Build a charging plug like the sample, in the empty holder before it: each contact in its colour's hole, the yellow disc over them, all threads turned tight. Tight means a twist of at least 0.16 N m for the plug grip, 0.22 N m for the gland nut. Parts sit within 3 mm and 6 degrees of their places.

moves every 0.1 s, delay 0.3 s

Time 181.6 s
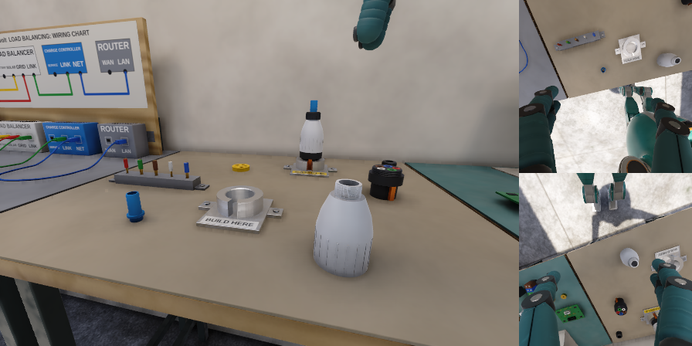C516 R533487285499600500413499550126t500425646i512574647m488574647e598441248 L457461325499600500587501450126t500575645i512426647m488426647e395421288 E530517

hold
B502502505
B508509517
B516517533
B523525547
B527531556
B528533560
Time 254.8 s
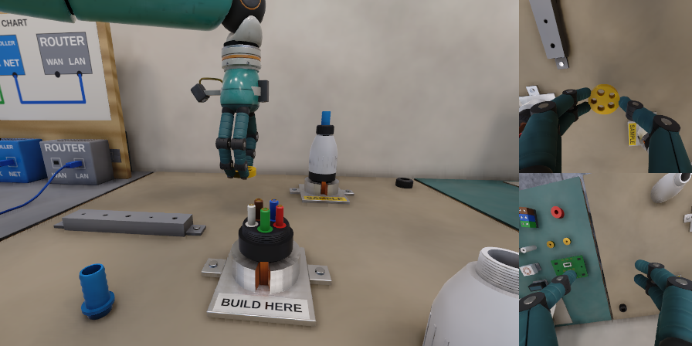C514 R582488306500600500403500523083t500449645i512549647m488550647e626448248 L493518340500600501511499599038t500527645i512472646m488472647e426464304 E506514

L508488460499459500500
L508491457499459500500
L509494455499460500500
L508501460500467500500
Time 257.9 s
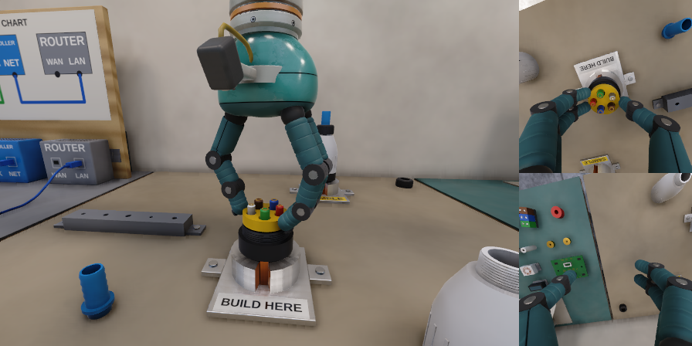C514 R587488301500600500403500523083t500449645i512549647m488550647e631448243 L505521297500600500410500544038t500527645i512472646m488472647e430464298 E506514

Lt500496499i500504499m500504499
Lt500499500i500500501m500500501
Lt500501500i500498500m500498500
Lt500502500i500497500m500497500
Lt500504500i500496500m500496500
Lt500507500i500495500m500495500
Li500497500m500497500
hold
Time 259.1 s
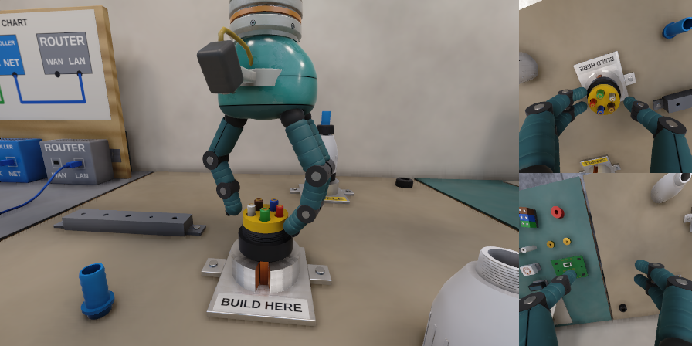C514 R587488301500600500403500523083t500449645i512549647m488550647e631448243 L505521297500600500410500544052t500535646i512466647m488466647e430464298 E506514

R464511478500472500500 L479466505500505500500t500494499i500505499m500505499
R460512476500466500500 L467465508500509500500t500498500i500502500m500502500
R460512477499464501500 L458467511500511500500t500500501
R462513478499463501500 L453470512500513500500
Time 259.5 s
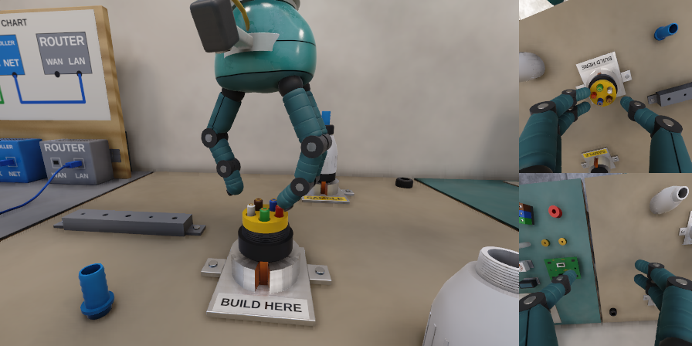C514 R575486303500600500400500503083t500449645i512549647m488550647e626444251 L498507305500600500411500546041t500529645i512471647m488471647e422454305 E506514

R463513478499463500500 L451473512499514500500t500501500
R464515478499463500500e487506522 L450476513499514500500
R463516479499463501500e484507524 L449477514500514500500
R463519479500464501500e480511527 L448479514500514500500
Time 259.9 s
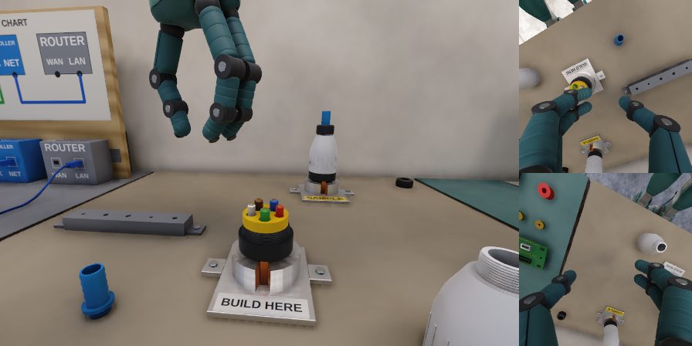C514 R562496285500600500413500450083t500449645i512549647m488550647e627452252 L484498302500600501420500560038t500528646i512473647m488473647e409453290 E506514

R465522479500467500500e478513528 L448482514500513500500
R473522483499475500500 L448486513500513500500
R482518489499483500500 L448489513501512500500
R490515494500490500500 L456497512500509500500
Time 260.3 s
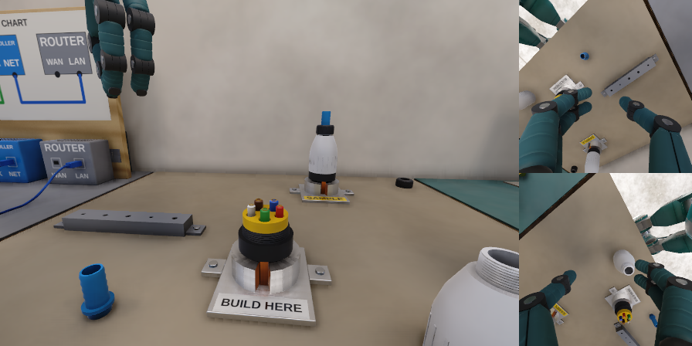C514 R541503281500600500451500413083t500449645i512549647m488550647e613456269 L457488314500600500434500575038t500528645i512473647m488473647e388450285 E506514

R496510498500494501500 L467503509500506500500
R499505500500497501500 L480508505500504501500
L491508503
R500500500 L498506501
